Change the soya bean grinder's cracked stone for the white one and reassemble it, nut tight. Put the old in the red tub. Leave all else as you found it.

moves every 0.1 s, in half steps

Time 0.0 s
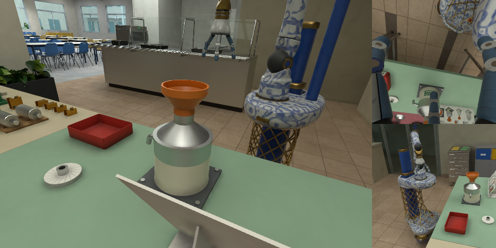C525 R540524487501600500573499432142t500418647i571541647m429541647e618443492

hold
R500494500
R500484500e500484500
R500474500e500472500
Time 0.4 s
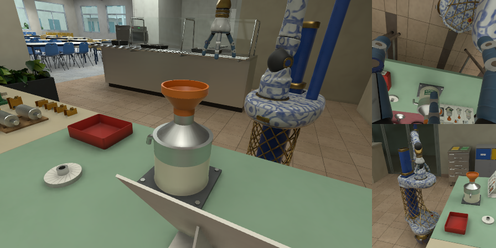C525 R540522487501600500573499432142t500418647i571541647m429541647e618443492

R500476500e498470499
R500488500
hold
hold
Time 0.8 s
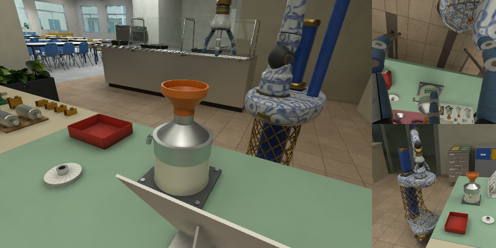C525 R540520487501600500573499432142t500418647i571541647m429541647e618439492

hold
hold
B501498501
B506493503
B512486507
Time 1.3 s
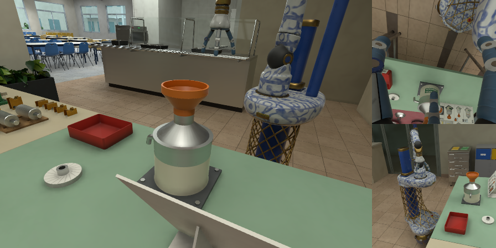C525 R538519487501600500574499432142t500418647i571541647m429541647e617439493

B518479511
B524472514
B529466517
B534461520
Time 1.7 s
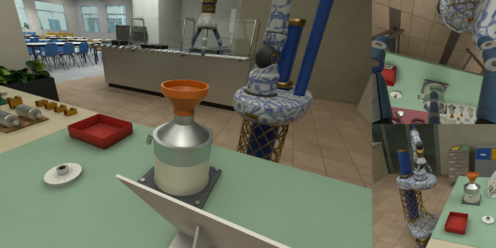C525 R521520483501600500577499436142t500418647i571541647m429541647e602439493

B539456523
B542452525
B545449526
B546447526
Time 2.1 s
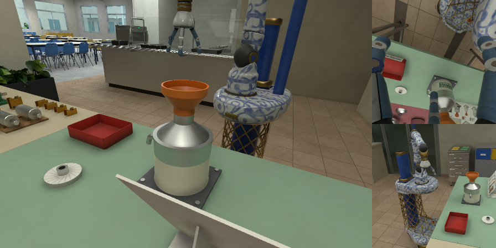C525 R496519476501600500581499441142t500418647i571541647m429541647e576439492

B547446527
B547447527
B545449526
B543451525
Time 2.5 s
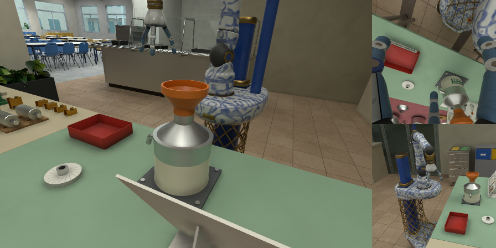C525 R468520467501600500585499448142t500418647i571541647m429541647e547439488

B540454523
B536459521
B530465518
B525470515
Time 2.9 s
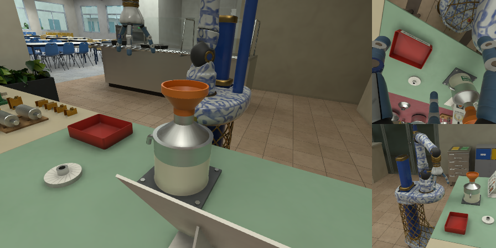C525 R449520458501600500588499453142t500418647i571541647m429541647e525439484

B520477512
B514484508
B507492504
hold
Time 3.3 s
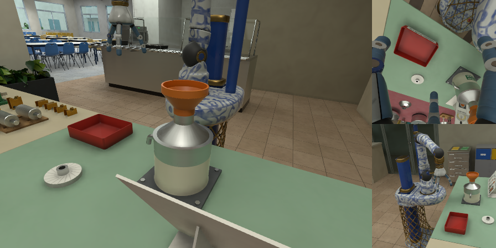C525 R442520455501600500589499455142t500418647i571541647m429541647e516439482

hold
hold
hold
hold
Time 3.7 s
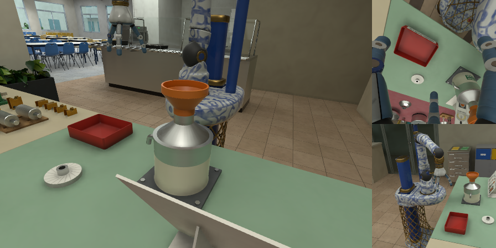C525 R442520455501600500589499455142t500418647i571541647m429541647e516439482

R503498497
R512492483
R524486466499500502500
R537484445
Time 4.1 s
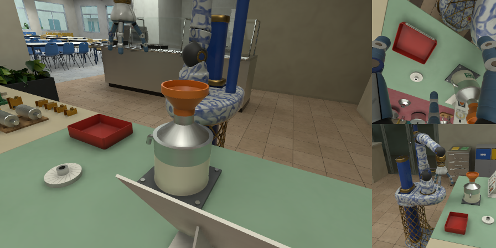C525 R446518450500600500589500455142t500418647i571541647m429541647e517439483

R548486429
R554488417
R559490410
R561490408
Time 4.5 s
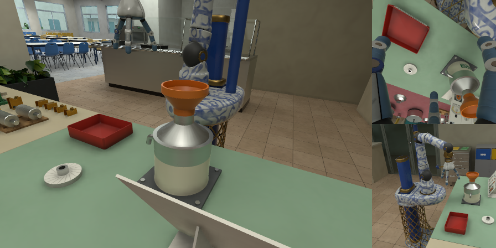C525 R457515433499600501589501455142t500418647i571541647m429541647e519439483

R561492408
R562492407
R562494407
R562494407
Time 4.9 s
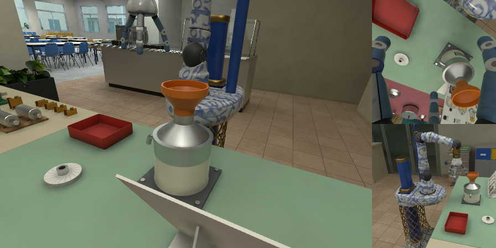C525 R470514414499600501589501455142t500418647i571541647m429541647e517439480

R561494408
R561494408
R562494407
R562494407
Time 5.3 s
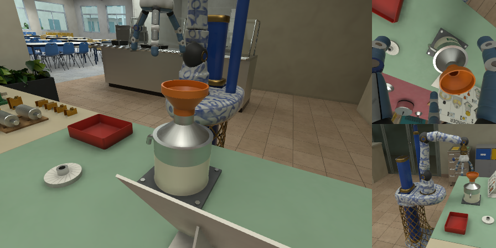C525 R484512395499600501589502455142t500418647i571541647m429541647e511439471

R562496407497500497500
R561500408
R559506410
R552516418
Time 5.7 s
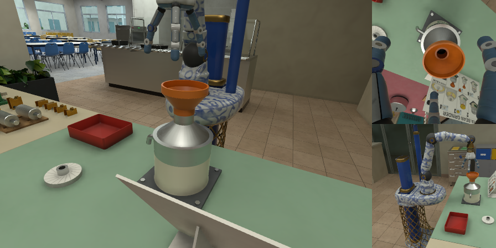C525 R496513376500600501589501455142t500418647i571541647m429541647e504441458

R544524430
R529532455
R514534477
R504522493
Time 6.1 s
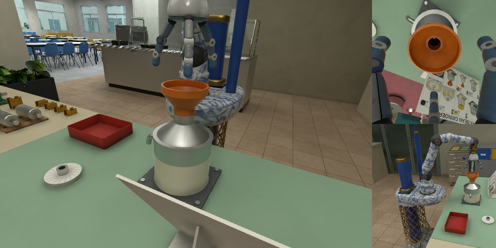C525 R502519368500600501589500455142t500418647i571541647m429541647e501445448

hold
hold
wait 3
R498500499
hold
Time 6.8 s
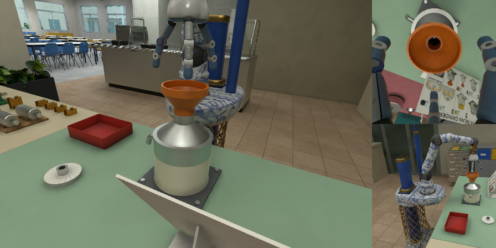C525 R502519368500600500589500455142t500418647i571541647m429541647e501445448

hold
hold
R501516504t500503500i498499500m502499500
R501534509t500508500i493496500m507496500
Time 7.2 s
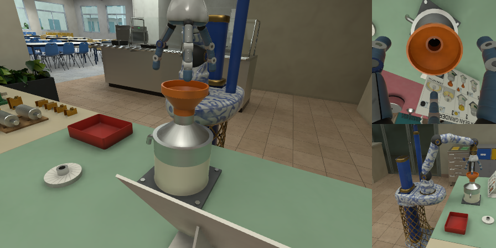C525 R502522368500600500589500455142t500420647i569540647m431540647e501445448

R499546508t500512500i490494500m510494500
R499546504t500510500i491495500m509495500
R500538500t500508500i491495500m509495500
R500524500t500506500i491495500m509495500
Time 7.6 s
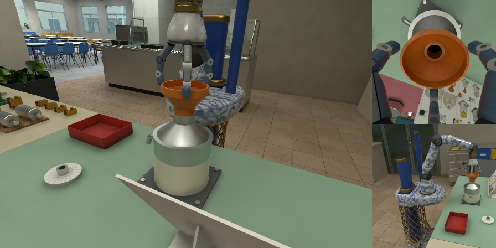C525 R502530369500600500589500455116t500433647i557533647m443533647e501445447

R500512500t500505500i497498500m503498500
Rt500506500i501501500m499501500
Rt500498500i495497500m505497500
Rt500504501i484491500m515491500
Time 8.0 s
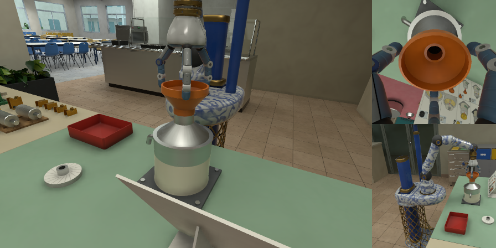C525 R502531369500600500589500455112t500435647i555532647m445532647e501445446

Rt500511501i475486499m523486499
Rt500515501m523488499
Rm523490500
R500498500
R500484500
R500468500
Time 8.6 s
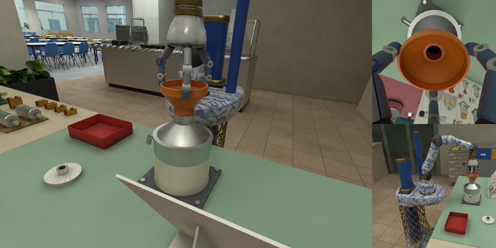C525 R502530369500600500589500455109t500435647i554530647m446530647e501445447

R494456498
R483456494
R461470485
R440490476
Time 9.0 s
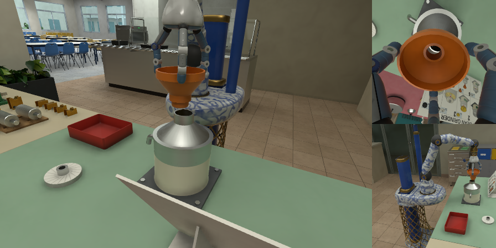C525 R498522367500600500589500455109t500435647i554530647m446530647e500445447

R421510466i478488500
R409526462e452528459
R405540461499500502500e448534458
R405548463
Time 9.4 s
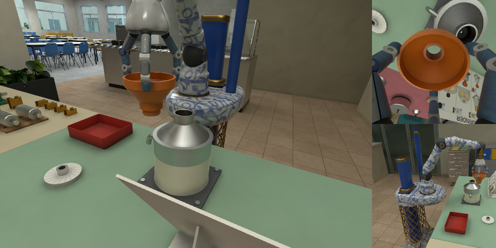C525 R480527359500600501589500455109t500435647i554530647m447530647e491451438

R413558463
R419570465
R428580470
R437588475
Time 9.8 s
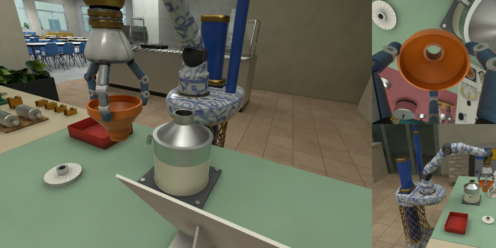C525 R463541352500600501589500455109t500435647i554530647m447530647e481461429

R450596480
R461602483
R473606487
R480604491
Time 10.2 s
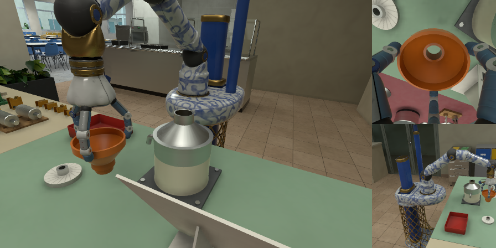C525 R454559349500600501589500455109t500435647i554530647m447530647e475472421

R489594494
R497578497
R501556498
R502536501
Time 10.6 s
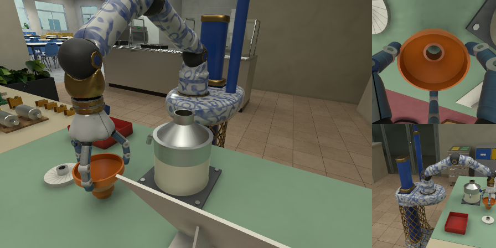C525 R452578347500600500589500455109t500435647i554530647m447530647e472480417

R501518503i477487499m521489499
hold
R500504500
hold
Rt500511501i483490500m516492500
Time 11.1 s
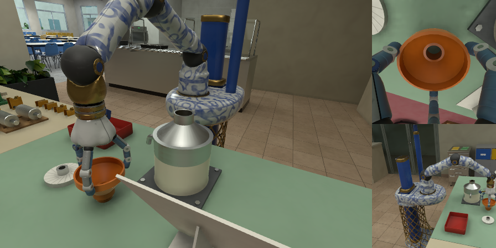C525 R452581347500600500589500455111t500435647i555530647m446530647e472480417

R500502500t500504501i494497501m505497501
R500500500t500499500i500501500m499500500
Rt500499500i501501500m499501500
R499498502t500498500i501501500m499501500
R499488502t500498500i502501500m498501500
R500476500t500495500i505503500m495503500
R500468500t500493500i507505500m492505500
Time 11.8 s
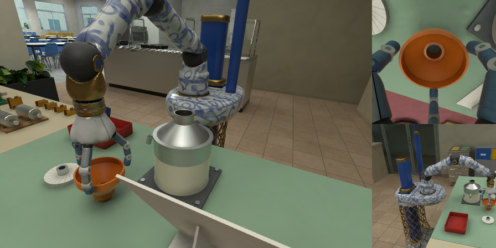C525 R452579348500600500589500455118t500431647i558532647m443532647e472479417

R500466500
R500476500i503503500
hold
hold
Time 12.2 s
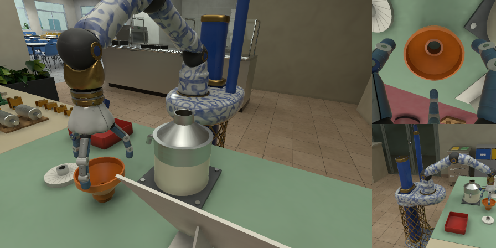C525 R452574347500600500589500455132t500425647i564537647m436536647e473477418

hold
R502474501t500504500i498499500m502500500
R506448502t500510500i493496500m507497500
R515422507t500511500i490495500m510495500
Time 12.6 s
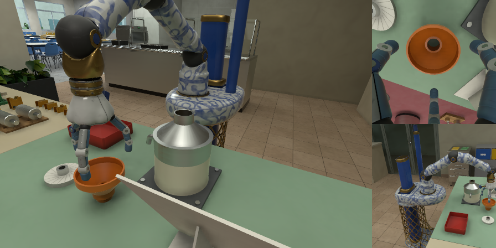C525 R453567348500600500589500455120t500432647i559534647m441535647e474475420

R525410512t500509499i490495499m509495499
R544406519t500506499i490495499m509494499
R562412524t500504500i490494500m510494500
R578424532t500505500i489493500m511493500
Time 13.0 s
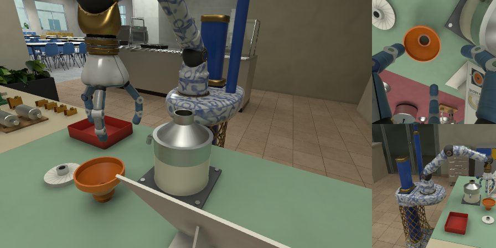C525 R463548352499600499589500455096t500441647i547527646m453527646e480463427

R589438537t500507500i489493500m511494500
R596450540t500508500i491494500m510494500
R600460541t500508500i496497500m504498500
R602472543t500508500i497498500m503498500
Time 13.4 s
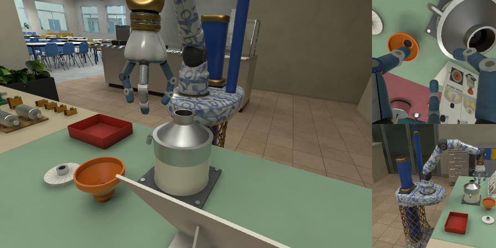C525 R483538361499600499589501455075t500450647i538521646m462522646e490452437

R602482542t500509500
R587500537t500503499i493497499m507496499
R570518529t500501500i499500500m501499500
R543540516t500503500i498499500m503499500
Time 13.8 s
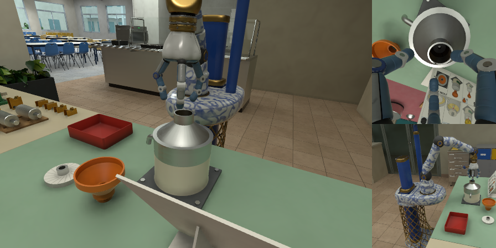C525 R500540368499600500589501455066t500456646i534520646m466520646e498447444

R523554507501500498500i502501501m498501501
R508552502t500502500
R501540503m498501500
R499520502
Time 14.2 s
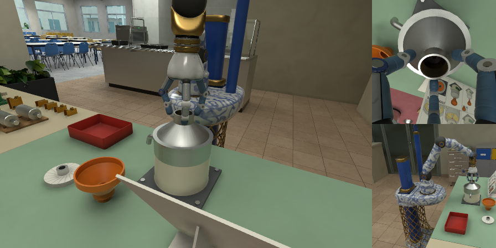C525 R502549369500600500589500455066t500458647i535520647m464520647e498448441

R500506500
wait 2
R499500502t500506500i495497500m505497500
Rt500511500i490494500m510494500
Rt500512500m510494500
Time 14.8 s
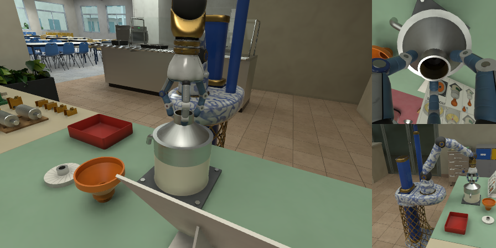C525 R502550369500600500589500455056t500464647i531518647m468518647e498449440

Rt500507498i491495497m508495498
Rt500515495i480488491m519489492
Rt500524490i469482483m530483484
Rt500526488i468481481m532482482
R500496500
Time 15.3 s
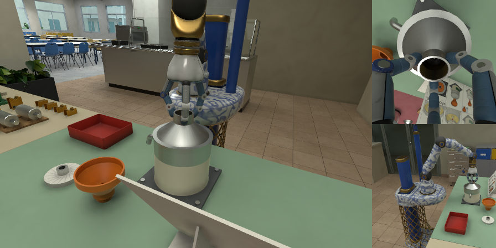C525 R502550369500600500589500455046t500469646i526515646m473516646e498449440

R500484500t500525489i469482482
R499468502m531481482
R499450502
R501440498
